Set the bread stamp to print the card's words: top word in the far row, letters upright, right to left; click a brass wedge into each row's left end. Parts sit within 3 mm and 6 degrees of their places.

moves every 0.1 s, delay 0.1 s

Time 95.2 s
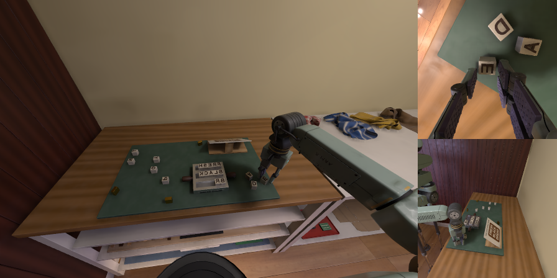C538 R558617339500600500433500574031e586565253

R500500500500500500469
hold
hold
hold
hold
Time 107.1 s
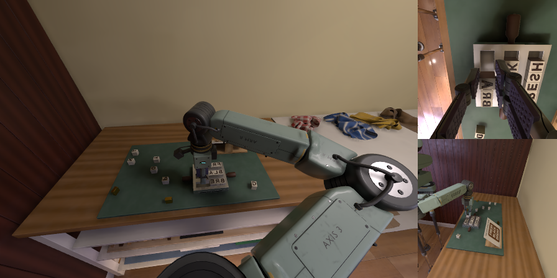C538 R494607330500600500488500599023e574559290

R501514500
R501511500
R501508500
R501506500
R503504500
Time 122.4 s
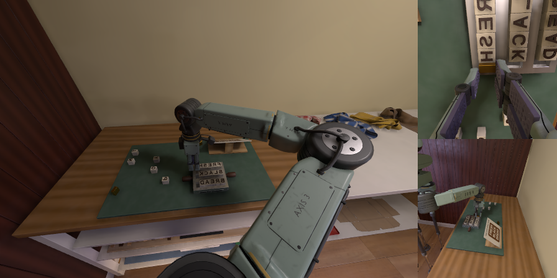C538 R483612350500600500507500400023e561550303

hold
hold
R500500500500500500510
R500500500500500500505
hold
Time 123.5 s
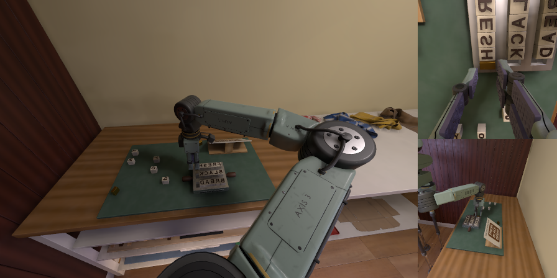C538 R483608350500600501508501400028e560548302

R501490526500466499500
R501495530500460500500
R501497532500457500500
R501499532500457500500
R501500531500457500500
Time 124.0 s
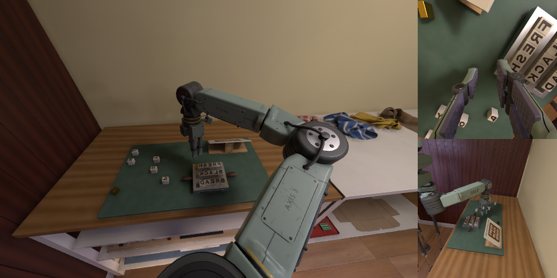C538 R484602365500600500570500429028e554555312

R501502531501457500500
R502503532501456500500
R502504532501457499500
R501505532501457500500
R501506532501457500500
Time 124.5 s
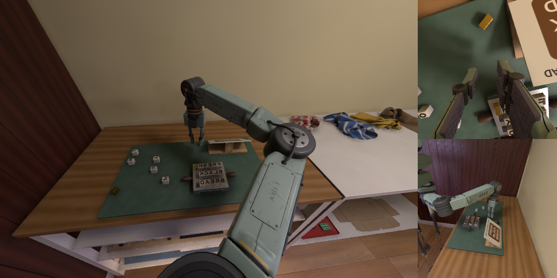C538 R485604382500600499600500498028e546560320

R501509532501456500500
R501511530501458500500
R501513524501466500500
R501514517501476500500
R501509509501488500500
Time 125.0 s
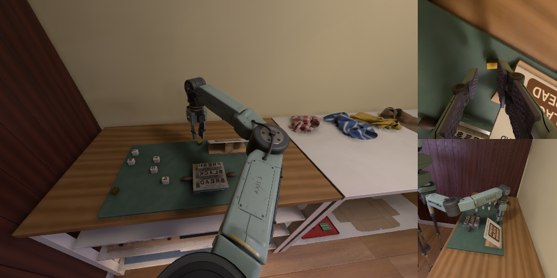C538 R485609396500600499578501563028e538565326

R500503504501496500500
hold
hold
R499505500500500500503
R499511500
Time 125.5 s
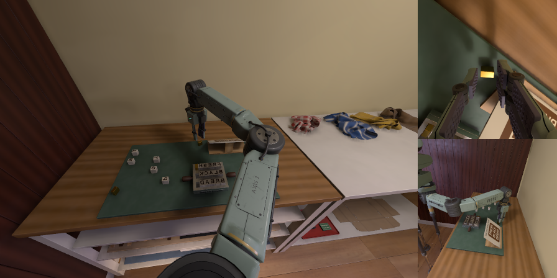C538 R485611398500600500573500568028e537566326

R499514500
R500514500
R500508500
hold
hold
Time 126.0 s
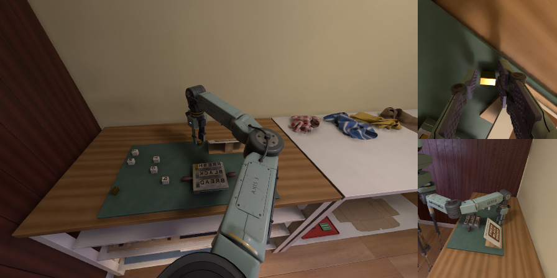C538 R485616398500600500573500569031e538568326

R500500500500499500469
R500500500
hold
hold
hold
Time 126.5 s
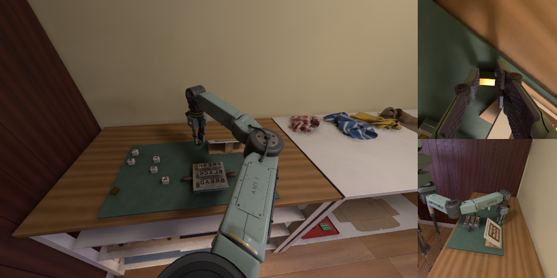C538 R485616398500600500572500569024e538568326

hold
R500497500
R500484500
R500471498
R500468486501494500500
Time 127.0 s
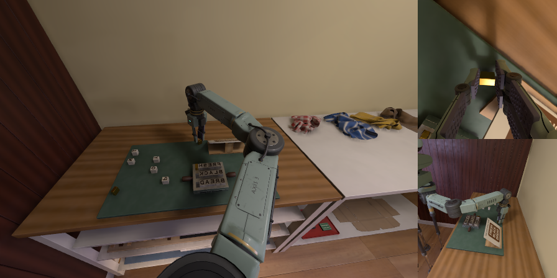C538 R485610398500600500572500569023e537565326

R500475471500486500500
R500482457500479500500e527483480
R500488449499476500500
R500492444499474500500
R499495443499473500500
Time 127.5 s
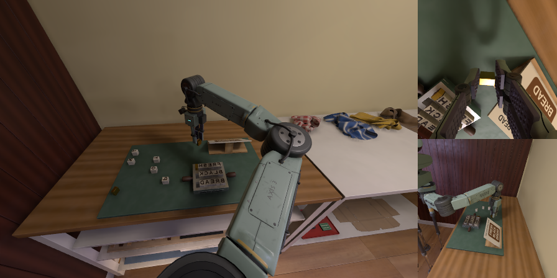C538 R485602376500600501543499590023e550559316

R499497443499472500500e525487474
R499499442498472500500e523487474
R500503443498473500500
R499508445498474500500
R499511457499479500500
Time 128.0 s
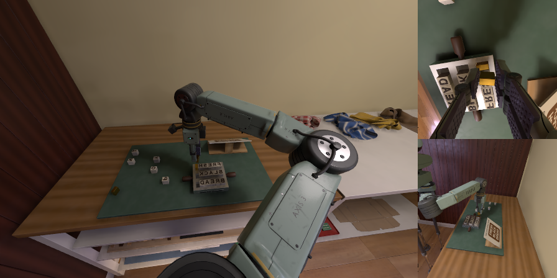C538 R484602347500600501496499600023e563557304

R499511472499486500500
R500508486499493500500
hold
hold
hold
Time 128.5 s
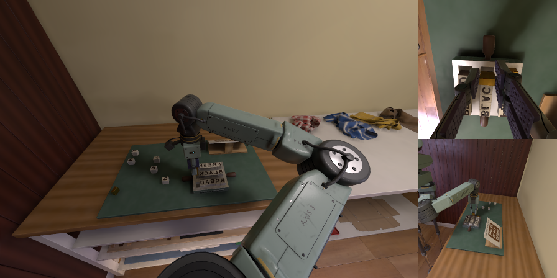C538 R484605339500600500483500599023e565560302

R499505500
R499509500
R500510500
R502508500
R502506500
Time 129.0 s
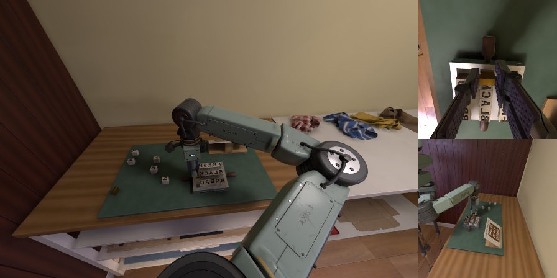C538 R484609339500600500483500599023e566561302

R501506500
R499506500
R499506500
R499505500
R500504500
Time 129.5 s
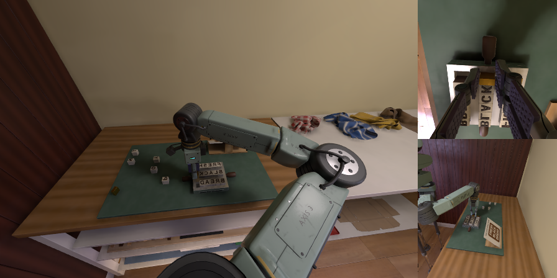C538 R484612339500600500483500599023e566563302

R500502500
hold
hold
R500500500500500500510
R500500500500500500505
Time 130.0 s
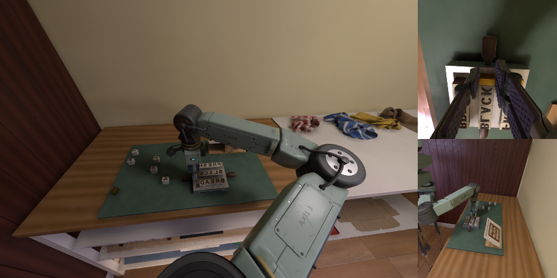C538 R484613339500600500483500599025e566563303

hold
hold
R500498500
R500488500
R497479500
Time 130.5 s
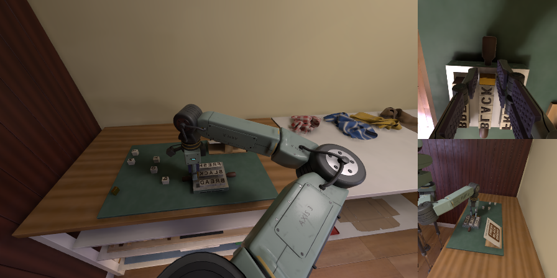C538 R484611339500600500483500599028e566562302

R483477497500502500500
R467482493500503500500
R452489491500504500500
R443494490500505500500
R438497488500506500500
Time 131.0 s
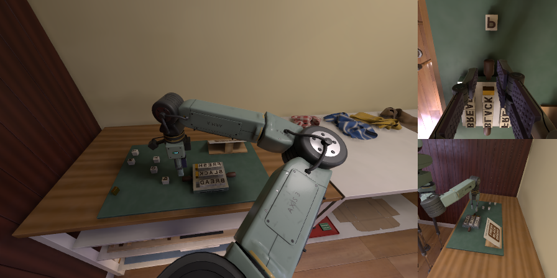C538 R466603336500600500489500599028e552553313

R439499489500506500500
R439501489500506501500
R439504489500505501500
R440506488500505501500e444507525
R440507489500505501500e442514524
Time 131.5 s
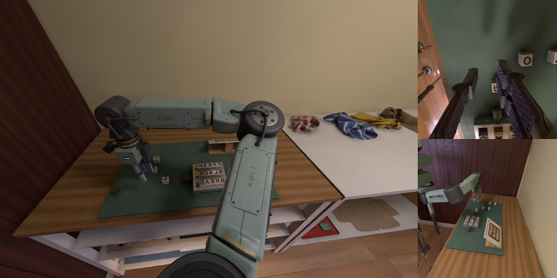C538 R434604330501600500499500600028e524548327

R440510489500506501500e442509517
R442512489500505501500e443503510
R456513492501504501500e457503505
R470514495501503501500e471505503
R485510498
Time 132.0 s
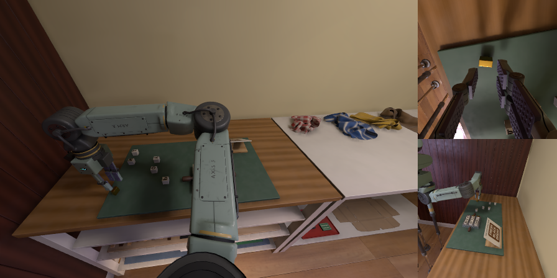C538 R408610325501600500507500600028e498552332

hold
hold
hold
hold
R503492499500505500503
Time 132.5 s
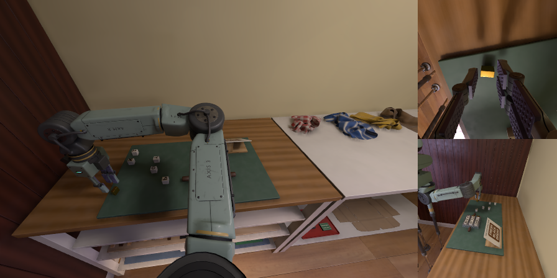C538 R407611325500600500508500600028e497552332

R506482498500512500500
R510471497500519500500e509486495
R512465495500523500500e509492497
R511469496500521500500e508493497
R508478497499515500500e506492496
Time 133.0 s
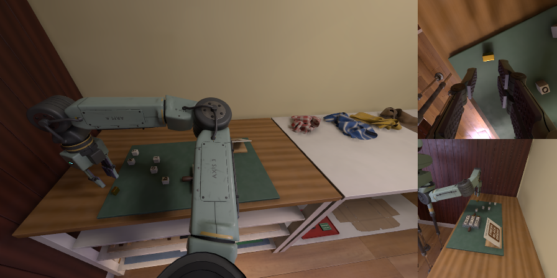C538 R412597323499600501539500592031e501547330

R504488499499508499500
R502496500
R500500500500500500500
hold
R500502500
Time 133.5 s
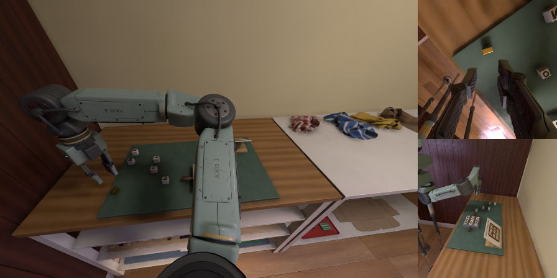C538 R413594323500600500545500589031e502545329

R499509501500497500500
R499517502500493500500
R499528502500488500500
R499534502500486500500
R498531502500488500500
